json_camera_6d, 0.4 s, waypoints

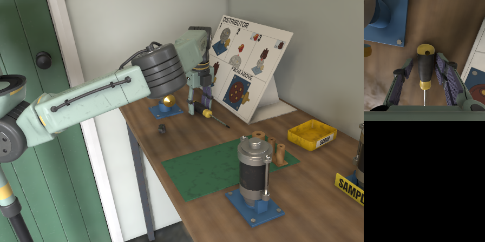R 59 -49 1105, 2 83 55, 84 -31 44, 50. Base. Camera 497, -9 -88 -47
{"arm": {"position": [0.059, -0.049, 1.105], "rotation": [-0.539, -0.456, 0.708, 0.842, -0.312, 0.440], "gripper": 0.050}, "base": [0.000, 0.000, 0.000]}

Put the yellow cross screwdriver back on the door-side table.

{"arm": {"position": [0.043, -0.117, 1.052], "rotation": [-0.469, -0.544, 0.696, 0.883, -0.289, 0.370], "gripper": 0.050}, "base": [0.000, 0.000, 0.000]}
